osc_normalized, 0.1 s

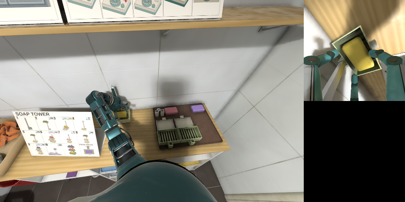R 509 319 906, 15 4 -99, -72 69 -8, 89, tips 0 -54 152, 44 25 152, -47 27 153. Base. Head 10 49. Camera 107 13 1533, 65 11 -75, 17 -99 0

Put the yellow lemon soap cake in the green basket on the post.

[-0.005, -0.007, 0.025, 0.000, 0.000, 0.000, -0.17, 0.000, 0.010, 0.001, -0.027, -0.016, -0.001, 0.008, -0.001, 0.000, 0.000, 0.000, 0.000, 0.000, 0.000]
